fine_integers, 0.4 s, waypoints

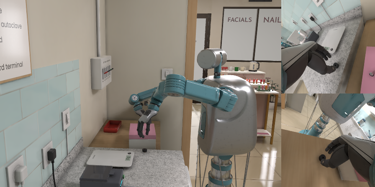R 495 -186 903, 0 1 -100, -79 61 0, 34, tips 15 22 124, 21 71 125, 4 71 125. L 473 199 1006, 0 0 -100, -53 -85 0, 34, tips 15 -22 124, 22 -71 125, 4 -72 125. Base. Camera 369 1535 1508, 9 -98 -20, -100 -10 1
49492,-18599,90307,-13806,28195,87,3359,1511,2244,12411,2119,7115,12530,401,7091,12511,47325,19932,100592,-30202,8649,-4,3398,1533,-2239,12434,2164,-7114,12541,384,-7160,12539,0,0,0

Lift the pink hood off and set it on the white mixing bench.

49659,-18737,95915,-13799,28204,101,3353,1528,2206,12413,2115,7123,12528,405,7099,12507,48835,10088,101068,-27485,15315,53,3384,1547,-2210,12436,2161,-7120,12538,389,-7201,12536,-14,-11,-1
